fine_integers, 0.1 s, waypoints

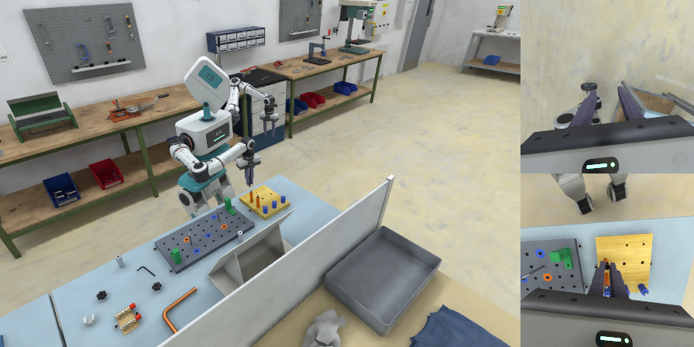R 410 -63 156, 0 1 -100, 46 89 1, 12. L 201 470 183, 0 0 -100, 98 17 0, 50. Base. Camera 1253 -1160 1147, -47 68 -56, 83 56 -2
41035,-6297,15617,7452,30517,92,1173,20150,46992,18306,20184,24032,-14,5001,0,0,0

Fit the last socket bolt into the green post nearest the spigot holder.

40488,-16820,13456,-555,31435,24,12,20047,47028,18310,20315,23920,50,5001,-2,1,1
